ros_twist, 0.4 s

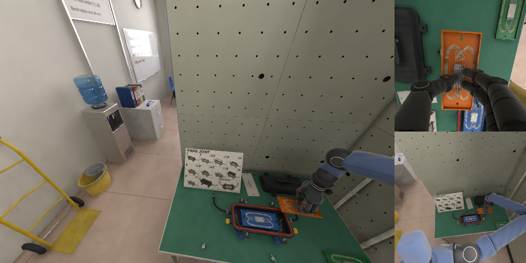R 588 -509 174, 0 -1 -100, -100 1 0, 4, tips 0 -14 175, 15 13 177, -15 13 177. Base. Camera 143 3 930, 81 12 -57, 14 -99 -1

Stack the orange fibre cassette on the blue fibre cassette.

twist: {linear: {x: -0.071, y: 0.211, z: 0.033}, angular: {x: -0.01, y: -0.01, z: 0.02}}
gripper: {position: 0.000}
thumb: {thumb_x: 0.000, thumb_y: 0.000, thumb_z: 0.000}
index: {index_x: 0.000, index_y: 0.000, index_z: 0.000}
middle: {middle_x: 0.000, middle_y: 0.000, middle_z: 0.000}
cmd_vel: {linear: {x: 0.000, y: 0.000}, angular: {z: 0.000}}
